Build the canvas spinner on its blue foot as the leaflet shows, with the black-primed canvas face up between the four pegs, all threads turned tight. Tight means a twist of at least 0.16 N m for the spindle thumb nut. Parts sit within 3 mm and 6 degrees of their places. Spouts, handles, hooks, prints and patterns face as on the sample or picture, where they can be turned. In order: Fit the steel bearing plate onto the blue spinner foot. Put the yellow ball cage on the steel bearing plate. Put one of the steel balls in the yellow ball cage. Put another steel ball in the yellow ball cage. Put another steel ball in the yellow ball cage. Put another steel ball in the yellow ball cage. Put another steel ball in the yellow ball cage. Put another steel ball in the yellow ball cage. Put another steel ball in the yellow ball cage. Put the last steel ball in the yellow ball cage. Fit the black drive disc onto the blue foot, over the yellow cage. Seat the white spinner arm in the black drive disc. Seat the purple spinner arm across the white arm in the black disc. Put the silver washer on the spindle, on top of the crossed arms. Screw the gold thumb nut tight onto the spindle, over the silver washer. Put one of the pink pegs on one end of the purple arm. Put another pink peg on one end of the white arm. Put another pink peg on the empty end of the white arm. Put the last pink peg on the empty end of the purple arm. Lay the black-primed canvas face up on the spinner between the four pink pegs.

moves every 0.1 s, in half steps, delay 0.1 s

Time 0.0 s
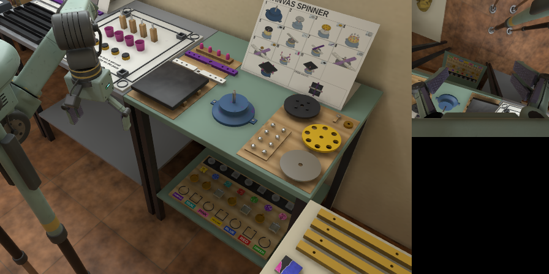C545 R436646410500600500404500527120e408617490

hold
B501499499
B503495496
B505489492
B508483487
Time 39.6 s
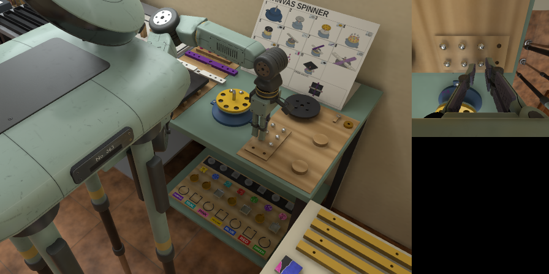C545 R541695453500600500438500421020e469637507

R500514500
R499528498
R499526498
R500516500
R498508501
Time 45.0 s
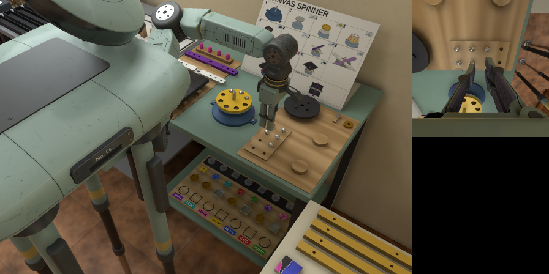C545 R547687452499600500439500421020e474631504

R505536482
R502518496
R500506500
hold
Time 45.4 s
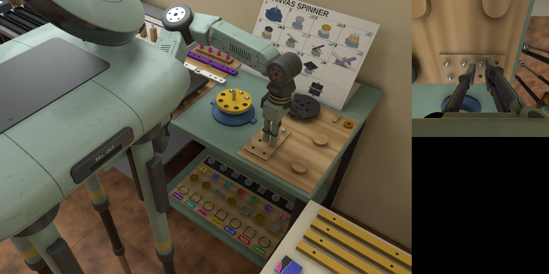C545 R549695447500600500439500421020e479633504

hold
hold
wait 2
R500514500
R500526500
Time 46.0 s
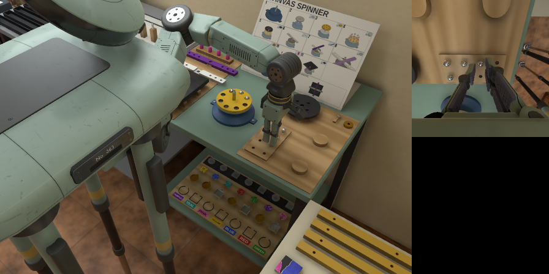C545 R549695447500600500439500421020e479633504

R500526500
R500516500
R500508500
hold
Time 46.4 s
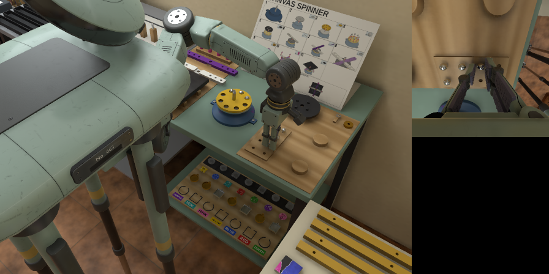C545 R549700447500600500439500421020e480635505

hold
R499500498500502500492
hold
R500500500
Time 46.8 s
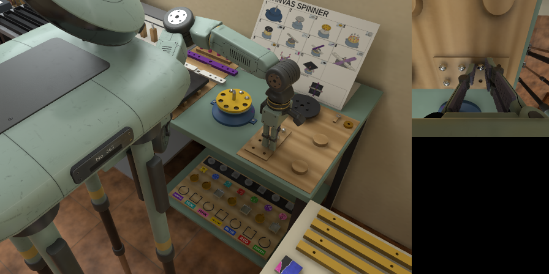C545 R549700447500600500438500421019e480635505

hold
hold
hold
R498478504
R492456510
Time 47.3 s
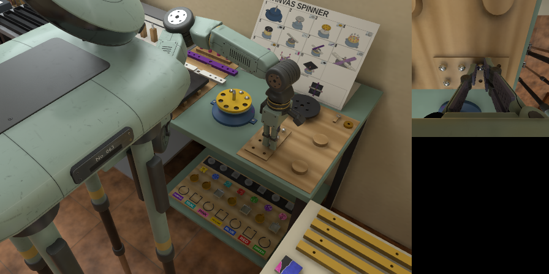C545 R549700447500600500438500421014e480635505

R477442531
R462438552
R452442566e418498509
R445448574e413506508
